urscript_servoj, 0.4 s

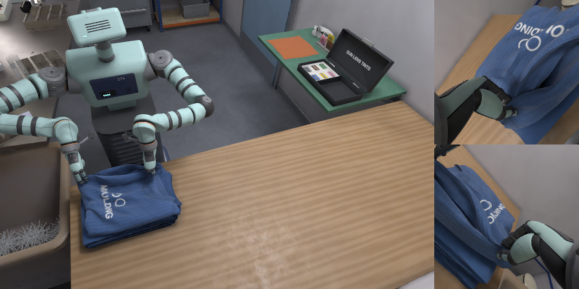R joints 96 77 -86 135 67 -84 117, 498 -185 113, 14 0 -99, 99 0 14, 2, tips 13 29 105, 18 43 106, 4 44 107. L joints 82 40 -53 101 102 -119 105, 530 61 108, -28 3 -96, -96 8 29, 4, tips 13 -27 106, 18 -44 106, 4 -44 106. Torso joints 175. Base. Camera 1201 66 985, -61 25 -75, 35 94 3
servoj([1.6676, 1.3409, -1.4944, 2.3557, 1.1769, -1.4744, 2.0431]) # right
rq_move(249) # right
set_thumb([0.013, 0.029, 0.105]) # right
set_index([0.018, 0.043, 0.106]) # right
set_middle([0.004, 0.044, 0.107]) # right
servoj([1.4294, 0.7043, -0.9250, 1.7594, 1.7753, -2.0773, 1.8390]) # left
rq_move(243) # left
set_thumb([0.013, -0.027, 0.106]) # left
set_index([0.018, -0.044, 0.106]) # left
set_middle([0.004, -0.044, 0.106]) # left
set_torso([0.175])
set_base([0.000, 0.000, 0.0000])

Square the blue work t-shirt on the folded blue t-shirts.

servoj([1.7165, 1.3550, -1.4719, 2.3329, 1.2707, -1.4700, 1.9877]) # right
rq_move(255) # right
set_thumb([0.018, 0.068, 0.082]) # right
set_index([0.015, 0.016, 0.090]) # right
set_middle([0.004, 0.029, 0.097]) # right
servoj([1.4416, 0.7332, -0.9122, 1.8539, 1.7399, -2.1024, 1.9142]) # left
rq_move(255) # left
set_thumb([0.018, -0.069, 0.082]) # left
set_index([0.015, -0.016, 0.090]) # left
set_middle([0.005, -0.029, 0.097]) # left
